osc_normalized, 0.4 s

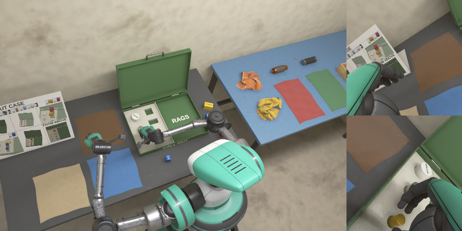R 514 79 56, -1 -5 -100, 100 0 -1, 31, tips 15 24 124, 23 70 125, 6 70 125, -10 40 66, -21 39 60. L 481 363 284, 0 -1 -100, -100 0 0, 96, tips 15 12 123, 21 -106 124, 4 -106 125, -13 -107 122, -28 -104 102. Base. Camera -191 549 1637, 41 -37 -83, -53 -84 12

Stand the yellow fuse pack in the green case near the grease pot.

[0.008, -0.121, 0.233, 0.001, 0.005, -0.035, 0.31, -0.001, -0.007, 0.000, 0.000, 0.009, 0.006, 0.007, 0.009, 0.000, 0.000, 0.000, 0.000, 0.000, 0.000, 0.000, 0.000, 0.000, 0.000, 0.000, 0.000, 0.000, -1.00, 0.000, 0.000, 0.000, 0.000, 0.000, 0.000, 0.000, 0.000, 0.000, 0.000, 0.000, 0.000, 0.000, 0.000, 0.000, 0.000, 0.000, 0.000]
